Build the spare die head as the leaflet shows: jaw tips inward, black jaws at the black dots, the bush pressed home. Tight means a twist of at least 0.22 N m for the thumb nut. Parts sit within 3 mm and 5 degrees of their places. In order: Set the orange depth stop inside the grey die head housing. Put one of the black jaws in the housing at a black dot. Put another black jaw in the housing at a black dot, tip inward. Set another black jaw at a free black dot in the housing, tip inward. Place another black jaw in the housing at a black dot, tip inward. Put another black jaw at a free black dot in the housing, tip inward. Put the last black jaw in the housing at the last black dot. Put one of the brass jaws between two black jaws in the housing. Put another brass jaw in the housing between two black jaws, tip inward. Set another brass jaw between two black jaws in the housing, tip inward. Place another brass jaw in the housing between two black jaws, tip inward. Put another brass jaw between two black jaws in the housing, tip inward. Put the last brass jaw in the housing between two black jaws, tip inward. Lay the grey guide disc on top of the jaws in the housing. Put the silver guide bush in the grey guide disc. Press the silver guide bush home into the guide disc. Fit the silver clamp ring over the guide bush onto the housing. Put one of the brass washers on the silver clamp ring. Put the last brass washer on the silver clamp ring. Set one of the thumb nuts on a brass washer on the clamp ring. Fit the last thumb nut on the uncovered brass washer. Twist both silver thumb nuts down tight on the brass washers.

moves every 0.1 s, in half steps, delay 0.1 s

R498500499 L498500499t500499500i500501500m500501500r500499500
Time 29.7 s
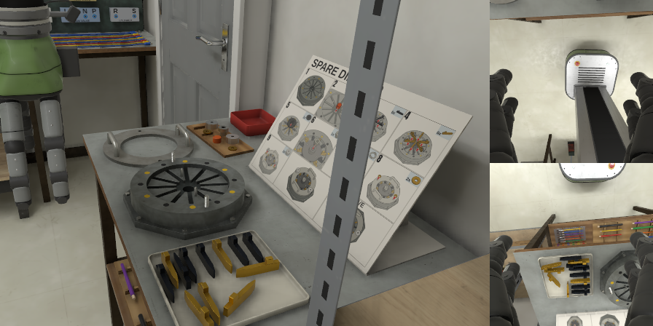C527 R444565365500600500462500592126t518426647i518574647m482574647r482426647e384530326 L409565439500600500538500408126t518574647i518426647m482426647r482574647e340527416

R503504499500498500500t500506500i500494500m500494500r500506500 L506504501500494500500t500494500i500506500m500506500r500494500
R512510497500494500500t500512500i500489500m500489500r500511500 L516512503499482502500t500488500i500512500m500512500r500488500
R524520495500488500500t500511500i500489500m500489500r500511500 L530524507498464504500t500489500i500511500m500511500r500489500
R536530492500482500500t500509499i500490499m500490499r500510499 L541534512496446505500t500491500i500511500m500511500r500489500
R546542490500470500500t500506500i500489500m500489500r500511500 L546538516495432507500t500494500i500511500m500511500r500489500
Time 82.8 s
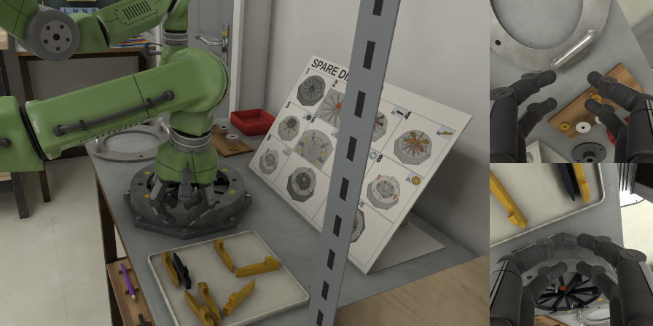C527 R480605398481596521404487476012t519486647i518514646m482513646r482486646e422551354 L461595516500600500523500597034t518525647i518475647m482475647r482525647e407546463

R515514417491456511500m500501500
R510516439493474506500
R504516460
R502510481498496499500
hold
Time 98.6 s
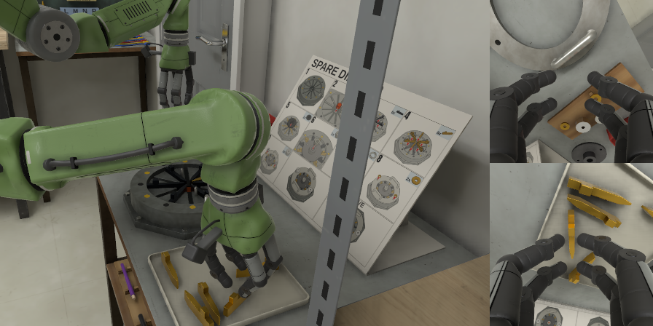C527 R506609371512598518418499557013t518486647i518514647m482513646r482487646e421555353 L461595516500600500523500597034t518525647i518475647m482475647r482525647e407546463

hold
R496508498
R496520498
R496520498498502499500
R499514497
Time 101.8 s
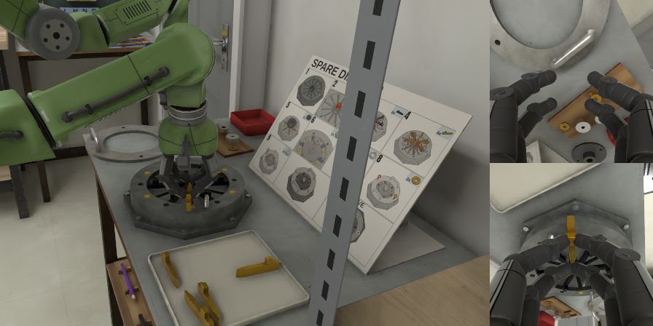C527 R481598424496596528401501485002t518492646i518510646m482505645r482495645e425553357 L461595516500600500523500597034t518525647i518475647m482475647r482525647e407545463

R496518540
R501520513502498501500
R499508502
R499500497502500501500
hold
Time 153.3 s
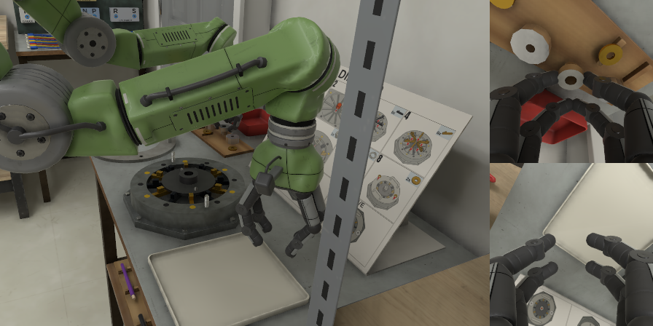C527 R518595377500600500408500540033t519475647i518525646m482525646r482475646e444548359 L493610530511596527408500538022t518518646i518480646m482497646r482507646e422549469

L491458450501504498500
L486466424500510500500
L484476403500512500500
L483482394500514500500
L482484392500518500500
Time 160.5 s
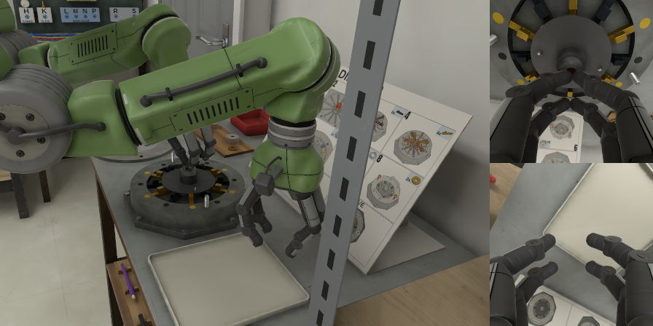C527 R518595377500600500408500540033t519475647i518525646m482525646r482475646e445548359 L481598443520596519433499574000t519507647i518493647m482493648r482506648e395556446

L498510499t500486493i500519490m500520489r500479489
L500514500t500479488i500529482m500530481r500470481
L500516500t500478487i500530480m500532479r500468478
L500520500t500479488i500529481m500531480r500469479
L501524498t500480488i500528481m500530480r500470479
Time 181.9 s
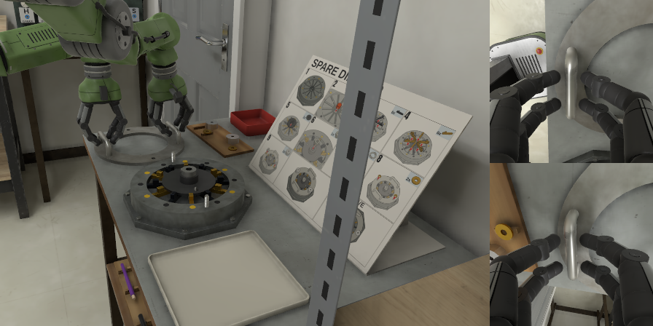C527 R458612517507598518414516451017t518482646i518515647m482517647r482483647e442537430 L420613494502600493587502550019t518516647i518481646m482481646r482516647e364553443

Rt500505500i500494500m500495500r500505500 Lt500495500i500504500m500504500r500494500
Rt500506500i500497500m500495500r500505500 Lt500495500i500504500m500504500r500499499
R501498498t500506500i500499499m500497500r500501500 Lt500499500i500504500m500504500
Rt500507497i500488495m500489496r500510496 Lt500501500i500505500m500505500
Rt500518490i500470483m500472484r500527485 Lt500498499i500501499m500501499r500497499
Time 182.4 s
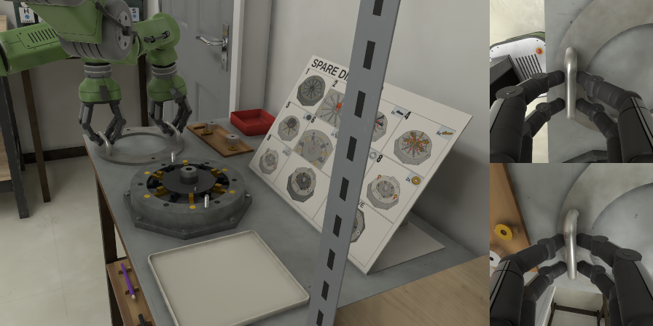C527 R458612517507598518414516451009t519488648i518513647m482514648r482487647e442537430 L420613494502600493587502550009t518512647i518486647m482486647r482513647e364553443

Rt500528482i500457470m500458471r500540473 Lt500485493i500517492m500517492r500480491
Rt500531480i500456467m500457468r500542469 Lt500473485i500532481m500532481r500464479
Rm500458469 Lt500467479i500541471m500541471r500456468
R499494497t500529481 Lt500469480m500541471r500458469
R499492497500500500500r500541471 Lr500459470
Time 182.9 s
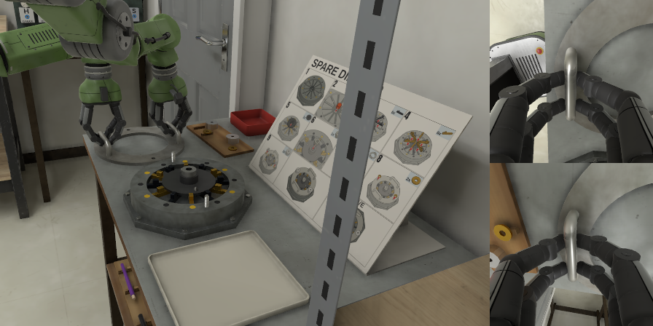C527 R458613517507598518414515451004t519490646i518510646m482511646r482489645e442537430 L420614494502600492587502550002t518508646i518489645m482488645r482510646e364553443

R499490497 Lt500471481
hold
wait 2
R499490497 L500490496
R499486497 L500488496
R500478496 L500484496
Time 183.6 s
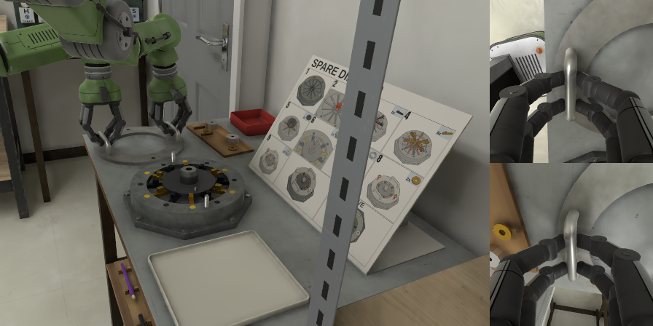C527 R458612517507598518414515450004t519490646i518510646m482511646r482490645e442537430 L420613494502600492587502550002t519507646i518489645m482489645r482510645e364553443

R500468496 L499472497
R500452496 L500460496
R501436494 L501442494
R503424488 L505422489
R511420474 L512418477
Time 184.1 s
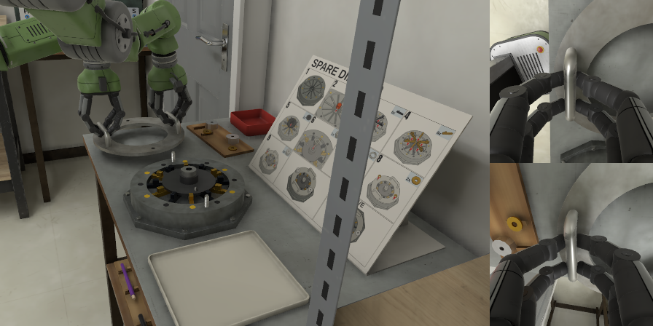C527 R458602517507598518414515450004t519490646i518510646m482511646r482489645e442537428 L420604494503600492587502550001t519507645i518490645m482488645r482510645e364550443

R520428459498502499500 L521428463502502501500
R532452442498504499500 L530450448
R540472430 L538470434t500475483i500536473m500540470r500461472
R542486425498502499500t500525484i500463471m500458470 L541488426499502502500t500476483i500533475m500535474r500466475
R542492425498504499500r500539473 L541492428t500507503i500493504m500495504r500505504
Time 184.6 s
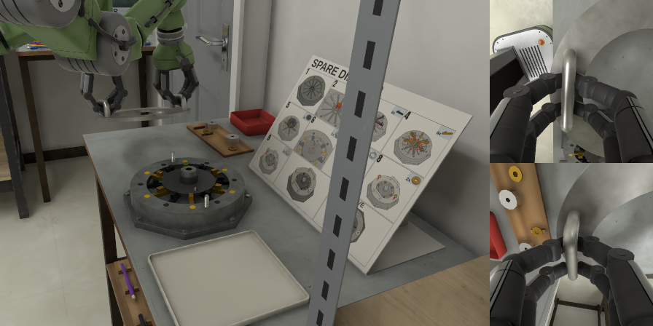C527 R466590504507598519414515452000t519495643i518501643m482511645r482490645e444542416 L427591481502600493587501549000t519502643i518495643m482494643r482503642e364547444

R542494425t500524485i500466473m500465474r500534474 L541494428500502500500m500494504r500502504
R543496423m500466475r500533475 L541494428500504500500t500498499i500507497m500509496r500494497
R542494425500502500500t500495504i500507504m500507504r500493504 L541500428t500482490i500528484m500529483r500475484
R540492424500504500500t499498503 L541494428499502497500t500471481i500543468m500542469r500461469
R540500424t499501502 L541492428499502497500t500475483i500537472m500539470r500463470
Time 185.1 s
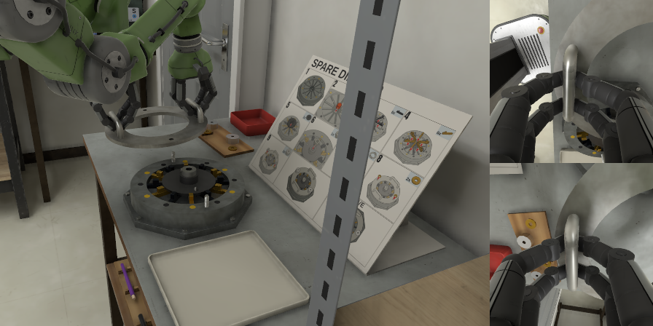C527 R478590484508598518413515454000t519492646i518504645m482505645r482495645e445548401 L439591463501600494588502547000t519504644i518495644m482494644r482502644e367549445

R542494425500502500500t500501499i500498499m500498499r500502499 L541498428498504499500t500474483i500537472m500537472r500466473
R542490425500504500500t500513493i500477488m500472486r500524488 L540494430i500535473
R542492425t500526484i500456470m500461475r500536476 L540490430498502499500t500506503i500494504m500500503r500502504
R540510426t500529480i500459467m500460469r500539469 L539492432i500494503r500506504
R537510431498502499500t500528481i500461469r500539470 L538496434m500502502
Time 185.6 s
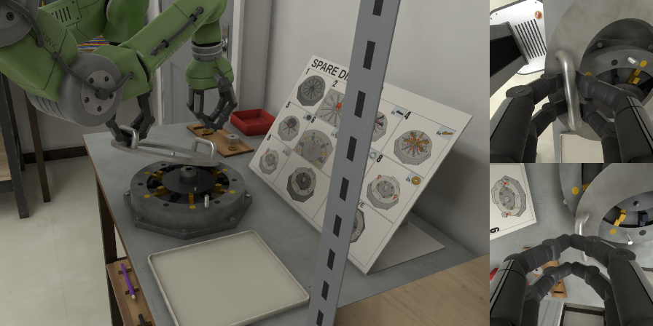C527 R491589462508598518411516456000t518494645i518504645m482504644r482495644e444550389 L451591442501600493589502545001t519507646i518490647m482493647r482508648e376550444

R521504457 L523494458t499491496i500517492m500513493r500483491
Rt500496502i500503502m500503502r500496502 L506496485499502497500t499478488i500534480m500528481r500462477
R494496504500500500500t500500502i500500502m500500502r500501502 L494498504500500500500t500470480i500547464m500536469r500449461
Ri500500502r500501502 Lt500475482i500544466m500531474r500452463
R495498502t500503500i500498500r500502500 Lt500476483i500542467
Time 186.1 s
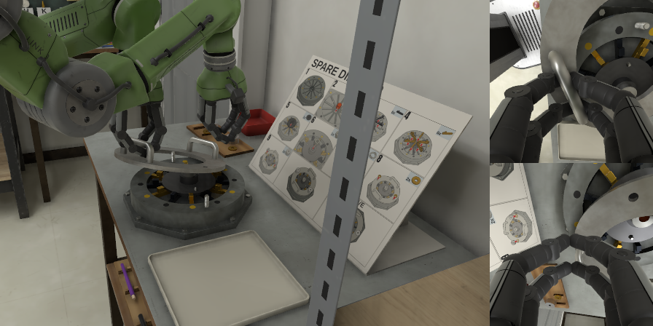C527 R494590457508598518411515457000t518492647i518506647m482507647r482493647e444550387 L454592437500600493589503546000t519502644i518494646m482502642r482510648e380550444

Rt500514493i500478488m500479489r500520489 L498494499501502498500t500475483i500540468
Rt500526484i500463474m500463475r500536475
R497498501t500526482i500462471m500462472r500537473 L497488501500500500500
R491498509499496502500t500512491i500479485m500479485r500521486 L494486504496492498500t499476483
R486500516496492505500t500491498i500506497m500506497r500494497 L491488505492484494500
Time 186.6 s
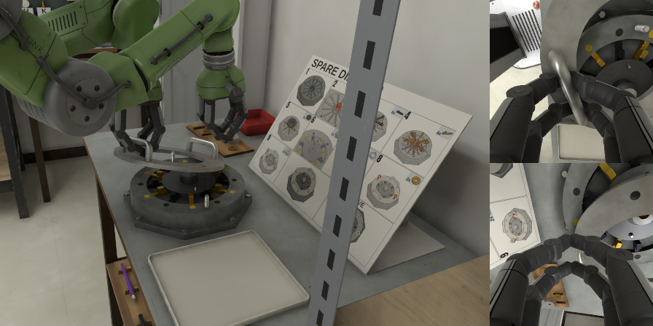C527 R494590458508598518411515457000t518495646i518504646m482504646r482495646e444550388 L454591438501600492589502546000t519501643i518494646m482502642r482510647e379550444

R481500522493488510500t500479501i500523501m500522501r500479501 L489492506490480493500
R481498524493484512500t500480502i500524503m500522502r500478502 L489492506492480494500i500540468
R481500524491482511500i500517502r500484502 L491492505492478494500
R481502522490482513500t500497501m500506501 L491492505490478493500
R483504523490482513500i500501500r500499500 L489492506492478492500
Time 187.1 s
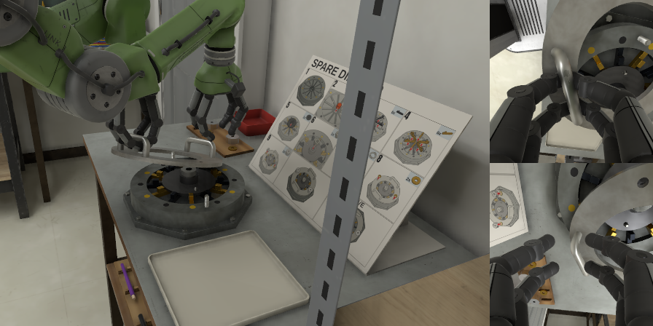C527 R489591464496599511417503444037t518473646i518526647m482526647r482474646e449546396 L453591439509598484579502562000t518502644i518496645m482500642r482508647e373553445

R483506523490484513500t500501500 L491490505494482493500
R483508523489484510500 L492492503495490496500
R484510521490484509500m500499500 Lr500455464
R486510518492488508500 L496494498
R488508512496492505500t500501500i500499499r500501500
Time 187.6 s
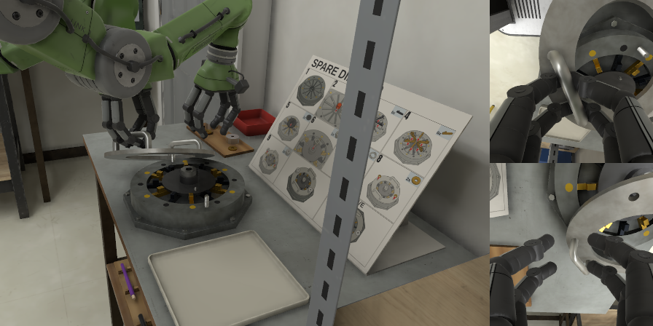C527 R485593470485599499427488433036t518474646i518526647m482526647r482474646e454541406 L452590440515597481572502570000t519501643i518495646m482501642r482509647e369554444

R491504505i500499499
Ri500499500
hold
R499498497500500500500
hold
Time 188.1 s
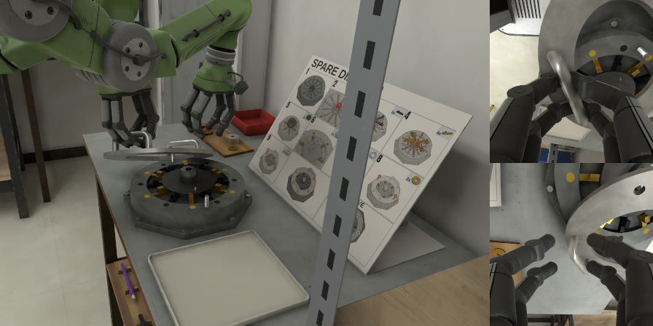C527 R484594472483599497429486431034t518475646i518525647m482526647r482475646e454541408 L452590440515597481572502570000t519501643i518495646m482501642r482509647e369554444

hold
hold
hold
R499500497
R499502497
hold
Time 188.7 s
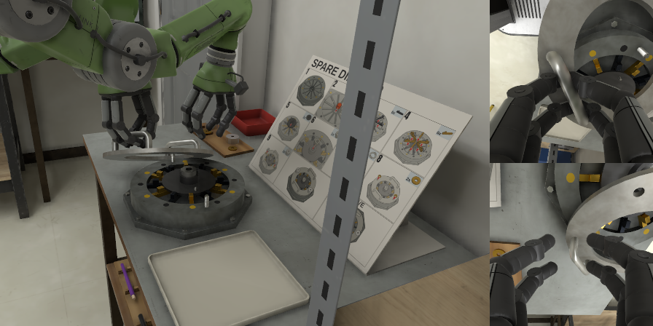C527 R484595472483599497429486431034t518475646i518525647m482526647r482475646e454541408 L452590440515597481572502570000t519501643i518495646m482501642r482509647e369554444

hold
R498496499 L499494497502502501500
R501484498503500499500 L498494504
R503470497503500497500 L500494511
R506454496506502492500 L500494515
R509446495509502491500 L500494515
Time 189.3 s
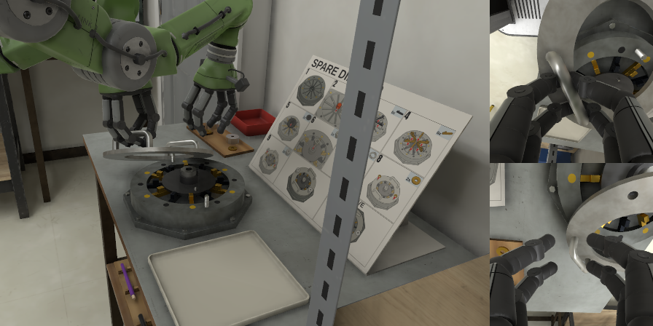C527 R485591472485599499429489431034t518475646i518525647m482526647r482475646e454540407 L452590442515597481571503570000t519501643i518495646m482501642r482509647e370554445

R506450496508500492500 L500494515
R504462495504500495500 L502494516
R502480496 L503494523
R501494498 L502494529
R498498499500500500500 L502494534
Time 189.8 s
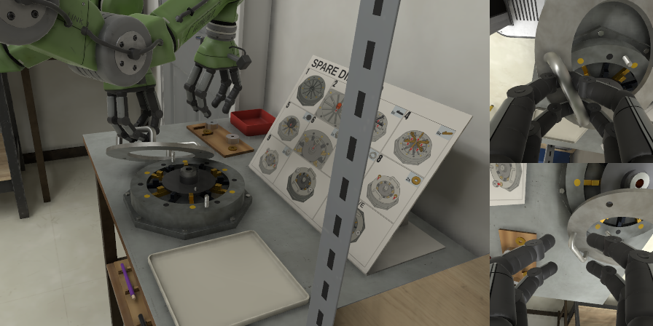C527 R487581471490599504428496431034t518475646i518525647m482526647r482475646e453539405 L453590448515597481572503570000t519500643i518494646m482501642r482508647e372554445

R498498499 L503496538i500541467
L504498541
L504498541
L504498541i500542466
L504496541
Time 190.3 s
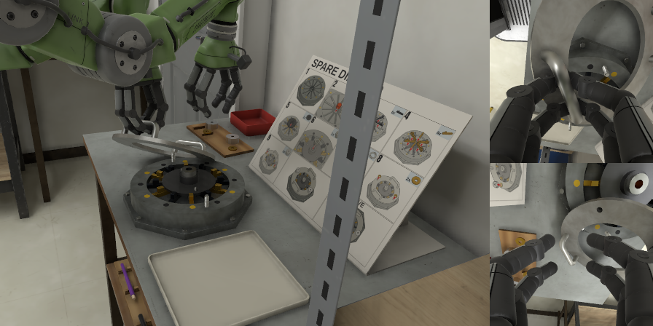C527 R487581471490599504428496431034t518475646i518525647m482526647r482475646e453539405 L454590458515597481572502569000t518501643i518493647m482500642r482508647e375553447

L503494538
L502494534
L501494527
L500494520
L500494511
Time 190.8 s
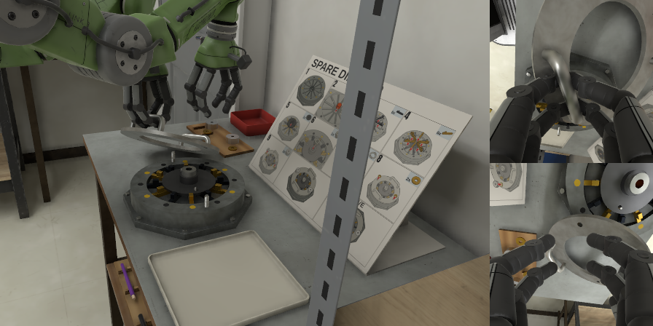C527 R487581471490599504428496431034t518475646i518525647m482526647r482475646e453539405 L455590467514597481572502569000t518501643i518493647m482500642r482508647e378552450

L498496504
hold
hold
L495496507
L491498516
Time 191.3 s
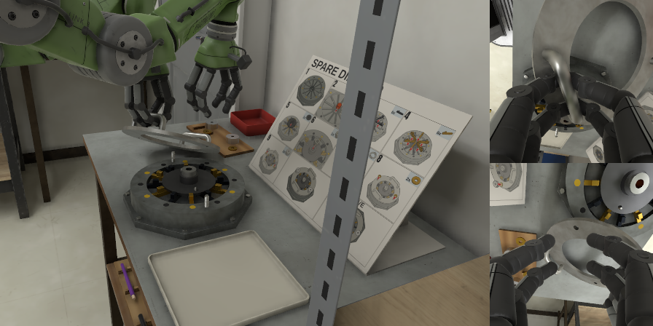C527 R487581471490599504428496431034t518475646i518525647m482526647r482475646e453539405 L455590468515597482572502569000t518501643i518493647m482500642r482508647e378552450

L488500527
L485502535
L481502538
L476504535
L470506533502502501500
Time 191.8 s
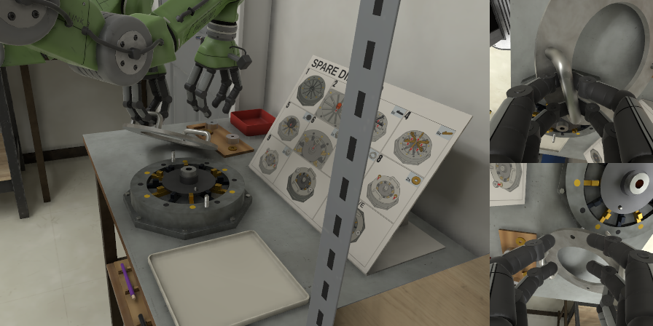C527 R487581472490599504428496431034t518475646i518525647m482526647r482475646e453539405 L452592476515597481572502569000t518501643i518493647m482499643r482507647e377552451

R496498500 L467508529504504502500
R491500511501502498500 L465508524504506502500
R482500525501504498500 L464508521504508502500m500535473r500457465
R478500536503508497500 L464508521505510504500
R472504542504510495500 L464510521507510505500
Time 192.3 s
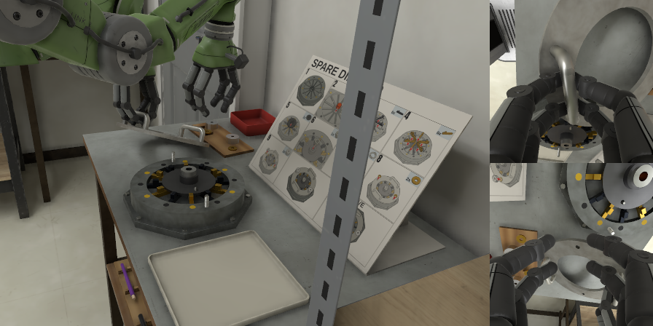C527 R484582477492600505426497433034t518475646i518525647m482526647r482475646e453539408 L442596484511598484578502563000t518502643i518493647m482498643r482507647e374552450

R471504546506512496500 L463512519507512503500
R469502545506512496500 L462514516505512502500
R470504543506514496500 L464518512505512502500
R470506543507516494500 L465520509507512503500
R471510542505516493500 L467520505507512503500
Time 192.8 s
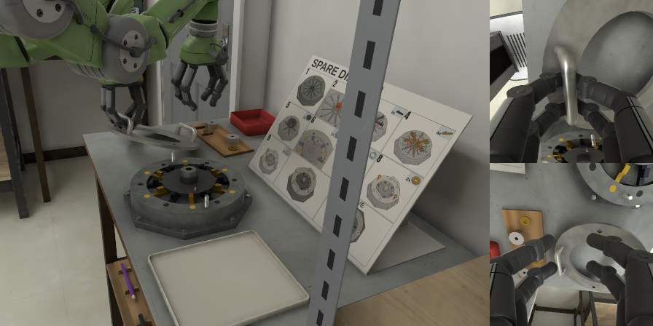C527 R477583489496599510419503442034t518475646i518525647m482526647r482475646e450540414 L434602488507599488585501553000t518502643i518493647m482498643r482506647e369553447

R470514539505514493500 L468522503507510503500
R469522536507514494500 L469524501505510502500
R470528533507514494500 L468526499505510502500
R473532527505514493500 L472526499504506500500
R471538522505514493500 L475526498504504502500
